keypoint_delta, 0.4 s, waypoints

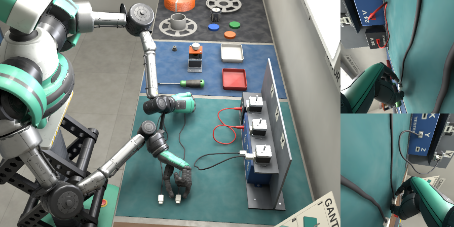R 20 965 663, -2 59 -81, 100 0 -3, 14, tips 16 27 124, 15 68 125, 7 43 74, -10 40 66, -22 40 59. L 53 965 1079, 4 59 81, -100 1 4, 14, tips 15 -26 124, 15 -67 125, 7 -44 75, -10 -40 66, -21 -39 60. Base. Camera 1840, 0 68 73, 100 0 0

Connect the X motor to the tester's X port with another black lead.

R500501500505501500496501500t500502500i500496500m500500500r500500500l500500500 L500501500506500500496500500t500495500i500504500m500500500r500500500l500500500 B500500500
